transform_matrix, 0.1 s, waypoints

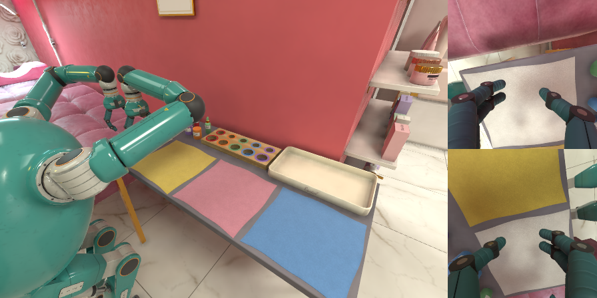R 406 -16 84, -1 -1 -100, -97 23 0, 54, tips 0 -36 145, 12 35 146, -12 35 146. L 417 184 62, 1 0 -100, 97 -23 1, 54, tips 0 36 146, 12 -35 147, -12 -35 147. Base. Camera 14 -749 503, 65 51 -55, 61 -79 -2
right matrix: -0.228 -0.974 -0.005 0.406 -0.974 0.228 -0.009 -0.016 0.010 0.003 -1.000 0.084; gripper: 0.054; thumb: 0.000 -0.036 0.145; index: 0.012 0.035 0.146; middle: -0.012 0.035 0.146
left matrix: 0.235 0.972 0.005 0.417 0.972 -0.235 -0.004 0.184 -0.003 0.006 -1.000 0.062; gripper: 0.054; thumb: 0.000 0.036 0.146; index: 0.012 -0.035 0.147; middle: -0.012 -0.035 0.147
base: 0.000 0.000 0.000

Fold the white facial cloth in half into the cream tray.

right matrix: -0.148 -0.989 -0.001 0.408 -0.989 0.148 0.001 -0.009 -0.001 0.001 -1.000 0.072; index: 0.012 0.036 0.147; middle: -0.012 0.036 0.147
left matrix: 0.160 0.987 0.006 0.418 0.987 -0.160 -0.005 0.183 -0.004 0.007 -1.000 0.056; gripper: 0.055; thumb: 0.000 0.036 0.145; index: 0.012 -0.035 0.146; middle: -0.012 -0.035 0.146
